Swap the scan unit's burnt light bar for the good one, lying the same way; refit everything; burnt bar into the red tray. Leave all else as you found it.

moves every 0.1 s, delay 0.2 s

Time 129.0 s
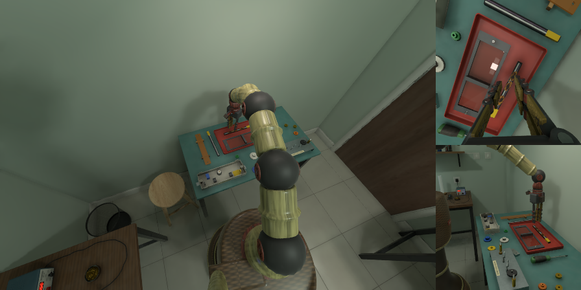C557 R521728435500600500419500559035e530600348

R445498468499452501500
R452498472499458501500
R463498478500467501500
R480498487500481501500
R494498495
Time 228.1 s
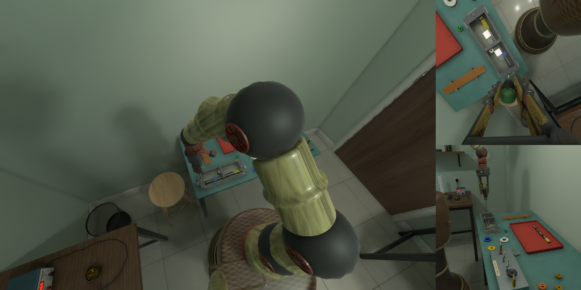C557 R473695342501600502497502400031e514547286

R498498502499438500500
R498499501499442500500
R499501501500463501500
R501504500501489501500
R503503498501522500500
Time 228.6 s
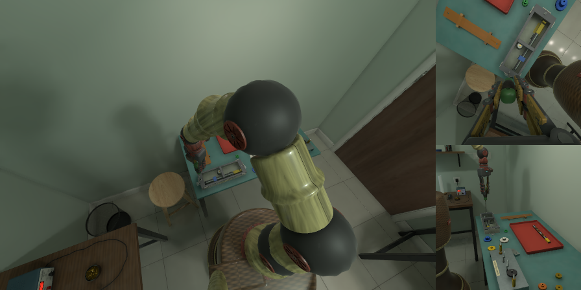C557 R472695343499600501585501447031e514547287

R504503497501543500500
R503504497501535500500
R502504498500516500500
hold
hold
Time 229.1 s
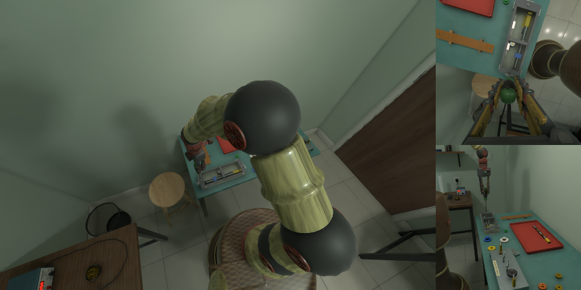C557 R472695343500600501560501420031e513548288

R502502498
R502499498501499501500
R502491498501490500500
R501483497500478500500
R500484497500463500500
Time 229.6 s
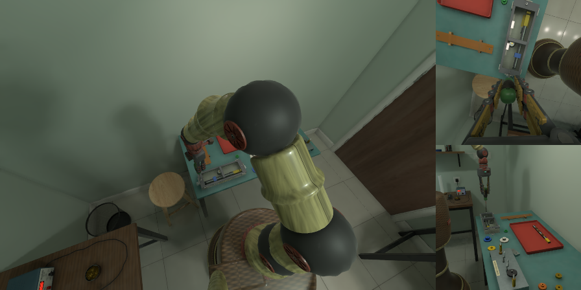C557 R472695343499600501561501421031e514547287

R500492496499451500500
R500499496499444500500
R499500497499444501500
R499500497500449501500
R500500497500458501500
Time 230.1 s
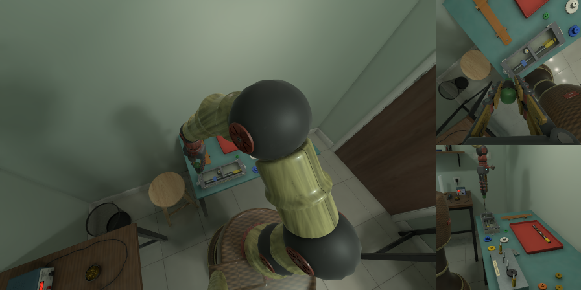C557 R471691342499600501599501486031e515545285

R501499497500474500500
R501498498500490500500
hold
hold
hold
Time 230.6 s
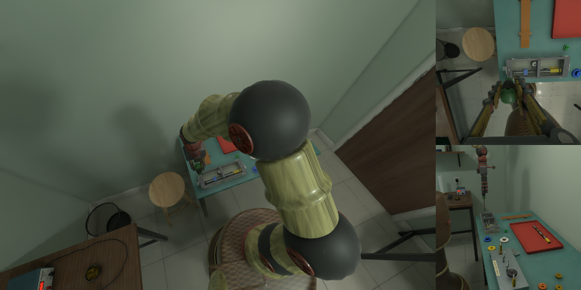C557 R471692341498600500594501535031e515546285

hold
R502498500
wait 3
R499501503
R497504506
R498506505
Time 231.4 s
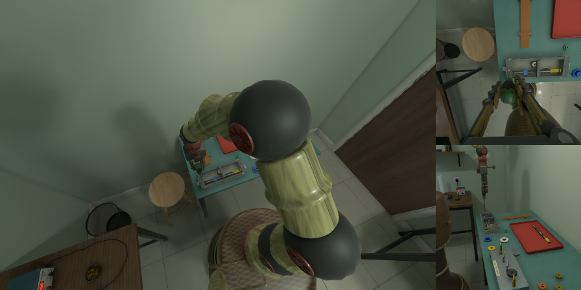C557 R471692341498600500594501535031e515546285

R500505502
R501505499
R501506498
R501504498
hold
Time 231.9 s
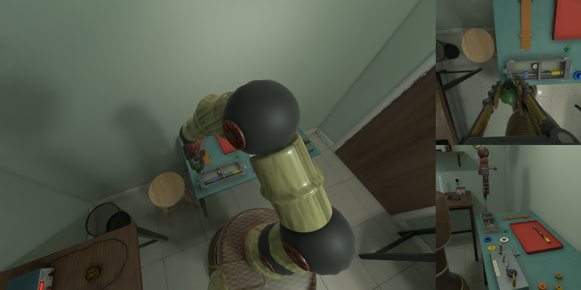C557 R470695343499600500594501535031e513548287

R502501499
hold
R502501499500504500500
R503501499500524500500
R505501499500546500500
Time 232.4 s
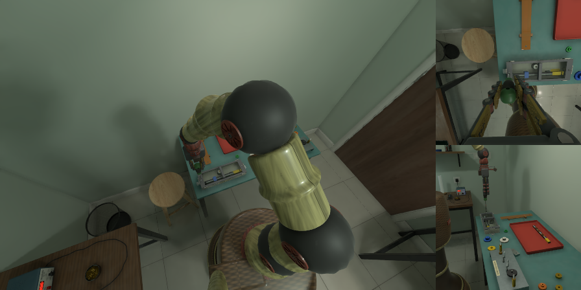C557 R470696343498600500594502535031e513548288

R506501499500559500500
R506501498500562500500
R505501497500563500500
R505502496500563500500
R504502495500562500500
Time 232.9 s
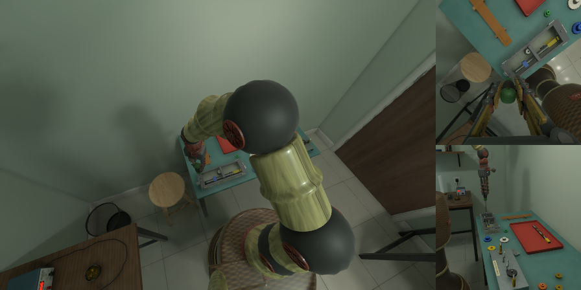C557 R471696343499600501592502461031e513548288

R504502495500562500500
R503502494500562501500
R502502494500563501500
R501502494501563501500
R500502495500562501500
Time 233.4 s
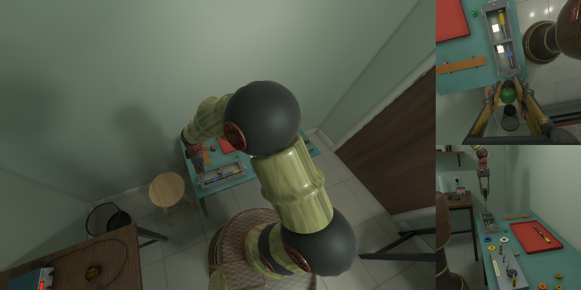C557 R473696342501600501508501400031e514547287

R499502495500562501500
R498502496501563501500
R497502496501563501500
R497502497501562501500
R497502498501562501500
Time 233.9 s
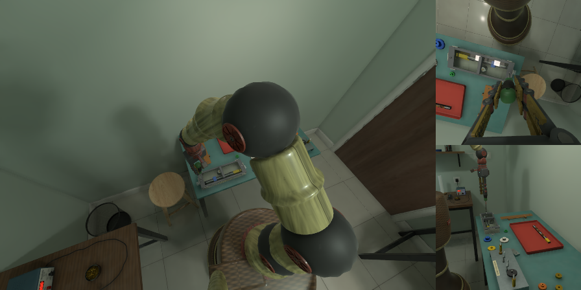C557 R472696340502600500415502448031e513548287

R497502499501562501500
R497502500501563500500
R497502500502563500500
R498502501502562500500
R499502502502562500500
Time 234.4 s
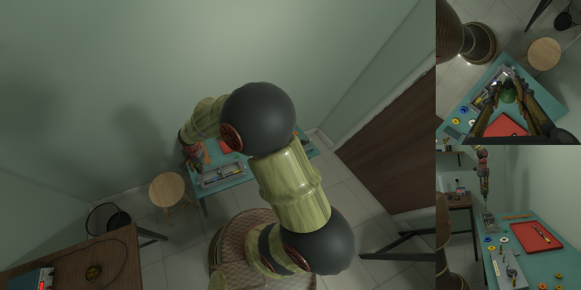C557 R470696340501600498414502552031e512548288

R500502503501562500500
R501501503501563500500
R502501503501562500500
R502500502501558500500
R502497501501538500500
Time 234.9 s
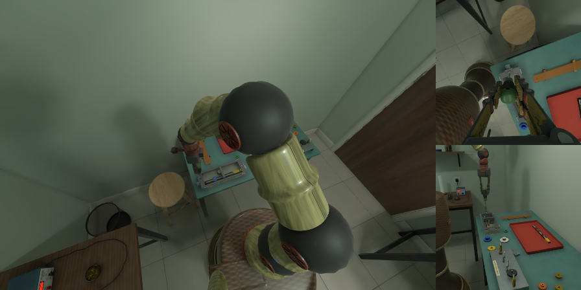C557 R469696341499600498507502600031e512549288

R501494499501512500500
R501494497500479500500
R501496496500453500500
R501498495500441500500
R501498495499439500500
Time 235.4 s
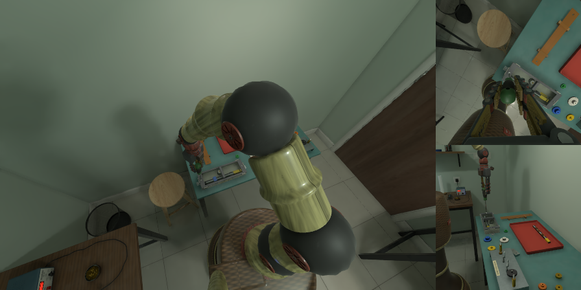C557 R469695342498600499548501588031e513548287

R503498495499438500500
R504498496499438500500
R505498496500438500500
R505498496500438500500
R505498497499438500500
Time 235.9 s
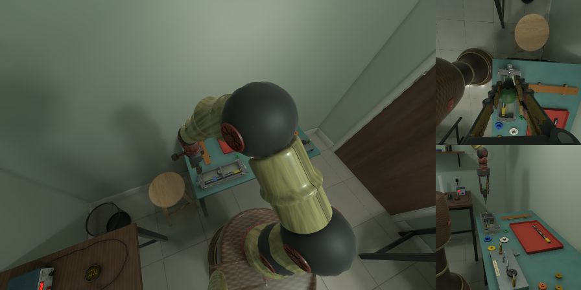C557 R470695340500600498445502584031e513548287

R505498499499438500500
R505498501499438500500
R505498501500438501500
R505498501500438501500
R505498502500438500500
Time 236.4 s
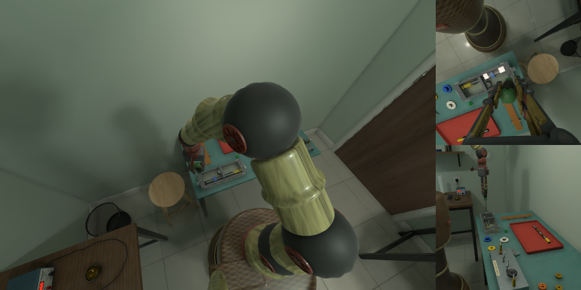C557 R472695339502600499401502489031e513547286

R504498503500438500500
R502498503500438500500
R501498503500438500500
R501498503500438500500
R500498504500438500500
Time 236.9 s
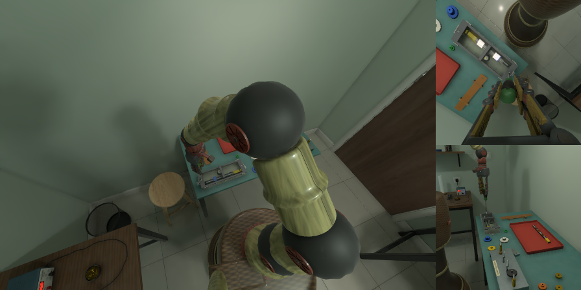C557 R473695341501600501465501406031e514547286

R499499503500438500500
R498498502500438500500
R498499501500442501500
R499501501500462501500
R501504500500489500500
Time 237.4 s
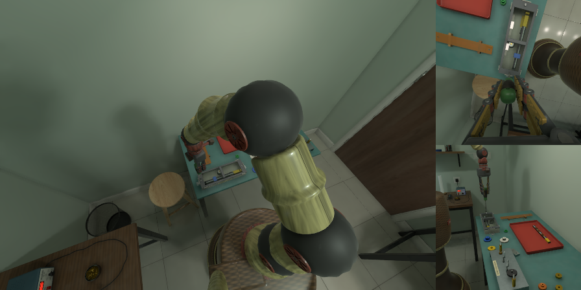C557 R472695343500600502567501426031e514547287

R502503498500522500500
R503501497500542500500
R503501497500535501500
R502501498500516501500
hold
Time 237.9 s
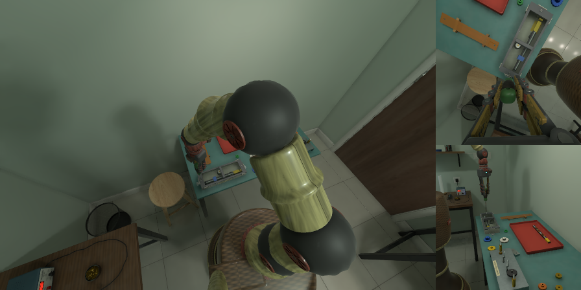C557 R472696343500600502570501429031e513548287

hold
R502501498500525501500
R503501496500549501500
R503501495501562501500
R502501494501563501500
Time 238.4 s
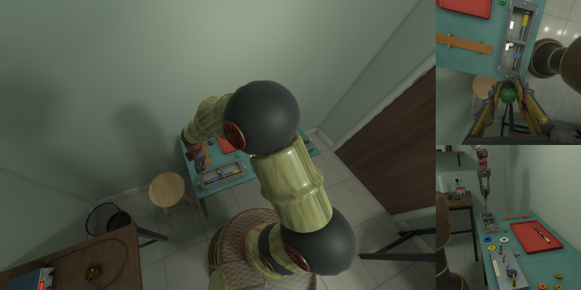C557 R472696343500600502551501414031e513548288

R501501495500563501500
R500501495500563501500
R499501495501563501500
R499501495501563501500
R498501496501563501500
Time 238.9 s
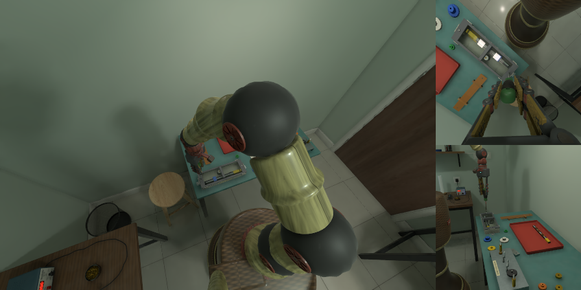C557 R473696341502600501447501415031e513548287

R497501497501563501500
R497501498501563501500
R497501499501563501500
R497501500501563501500
R497501501502563500500
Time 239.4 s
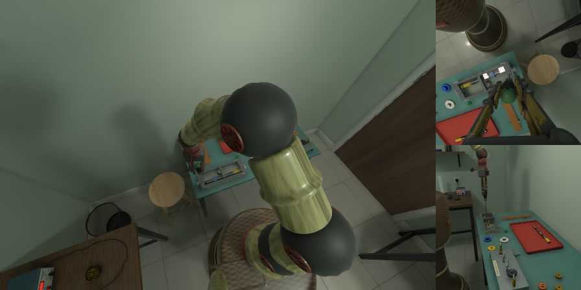C557 R471696339502600499400502509031e512548287

R498501501502564500500
R498501502502563500500
R500501503501563500500
R500501503501563500500
R502500503501563500500
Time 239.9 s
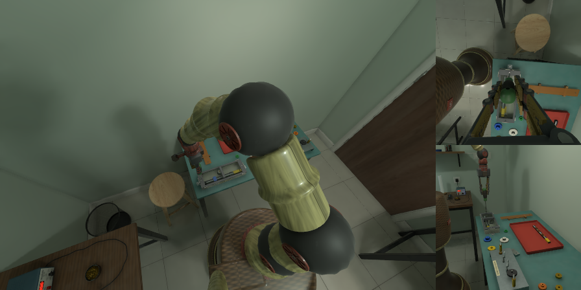C557 R469696340500600498463502593031e512548288

R502500503502559500500
R502497501501539500500
R502494500501513500500
R501494498500479500500
R501496495500453500500
